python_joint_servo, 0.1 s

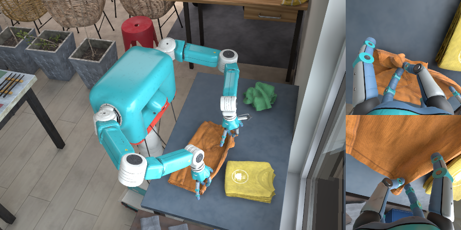R joints 93 56 -103 109 81 -58 73, 474 -215 53, 20 1 -98, 98 3 20, 0, tips 0 -5 122, 75 0 122, 0 7 125, -75 0 122. L joints 80 31 -70 89 -102 88 56, 489 70 91, 10 0 -100, 96 -28 9, 0, tips 0 6 124, 76 0 122, 0 -7 123, -82 0 119. Torso joints 411. Base. Camera 841 -870 1369, -40 54 -74, 87 48 -12
right.servo_j([1.619, 0.984, -1.794, 1.901, 1.408, -1.015, 1.274])
right.gripper.move(0.000)
right.move_thumb(0.000, -0.005, 0.122)
right.move_index(0.075, 0.000, 0.122)
right.move_middle(0.000, 0.007, 0.125)
right.move_ring(-0.075, 0.000, 0.122)
left.servo_j([1.404, 0.545, -1.228, 1.551, -1.781, 1.537, 0.983])
left.gripper.move(0.000)
left.move_thumb(0.000, 0.006, 0.124)
left.move_index(0.076, 0.000, 0.122)
left.move_middle(0.000, -0.007, 0.123)
left.move_ring(-0.082, 0.000, 0.119)
torso.move(0.411)
base.move(0.000, 0.000, 0.000)

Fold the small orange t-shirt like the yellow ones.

right.servo_j([1.635, 1.004, -1.826, 1.981, 1.308, -0.994, 1.378])
right.move_thumb(0.000, 0.024, 0.096)
right.move_middle(0.000, -0.036, 0.077)
left.servo_j([1.389, 0.574, -1.231, 1.681, -1.823, 1.543, 1.160])
left.move_thumb(0.000, -0.027, 0.095)
left.move_index(0.075, 0.000, 0.122)
left.move_middle(0.000, 0.034, 0.080)
left.move_ring(-0.085, 0.000, 0.117)
torso.move(0.412)
